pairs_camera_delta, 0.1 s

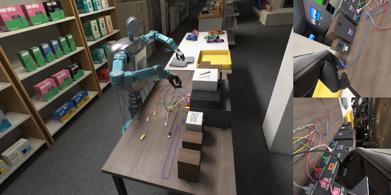R 245 -76 1263, 59 81 5, 60 -48 64, 6, tips 18 32 107, 18 61 109, 7 45 63. L 368 -390 1822, 32 69 65, -68 -31 66, 9, tips 18 -30 106, 18 -64 108, 7 -43 74. Base. Camera 830, -12 -84 -52

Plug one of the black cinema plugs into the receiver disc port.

R: position x=+25 y=-25 z=+42 rotation rx=-0.6 ry=-6.1 rz=-3.7 grip=-6 thumb thumb_x=+3 thumb_y=+27 thumb_z=-20 index index_x=+6 index_y=-28 index_z=-22 middle middle_x=+0 middle_y=+0 middle_z=+0 | L: position x=+0 y=+0 z=+0 thumb thumb_x=+0 thumb_y=+0 thumb_z=+0 index index_x=+0 index_y=+0 index_z=+0 middle middle_x=+0 middle_y=+0 middle_z=+0 | base forward=+0 left=+0 turn_left=+0.0
